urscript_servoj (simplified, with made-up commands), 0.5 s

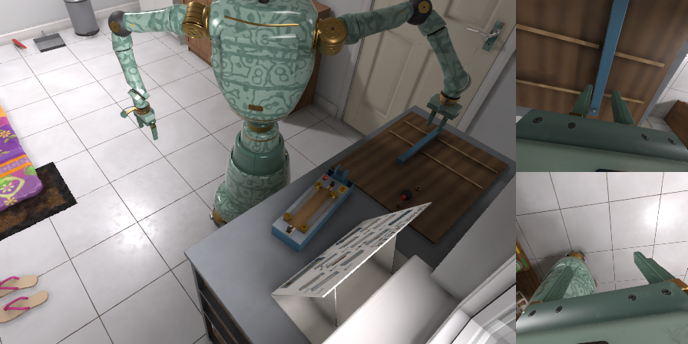R joints -25 86 -49 98 42 -17 88, 102 -523 682, 0 0 -100, -56 -83 0, 110. L joints 60 121 -109 82 138 -54 -80, 48 717 901, 0 0 -100, -62 -78 0, 35. Torso joints 344. Base. Camera 1270 193 1798, -67 -10 -73, -19 98 3
right: servoj([-0.4304, 1.4930, -0.8609, 1.7102, 0.7402, -0.3016, 1.5421])
right: rq_move(0)
left: servoj([1.0547, 2.1138, -1.8995, 1.4389, 2.4131, -0.9436, -1.3998])
left: rq_move(175)
set_torso([0.344])
set_base([0.000, 0.000, 0.0000])

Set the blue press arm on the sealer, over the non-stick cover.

right: servoj([-0.4305, 1.4930, -0.8604, 1.7109, 0.7392, -0.3036, 1.5441])
left: servoj([1.1374, 2.0802, -2.0034, 1.3235, 2.4585, -0.9531, -1.4948])
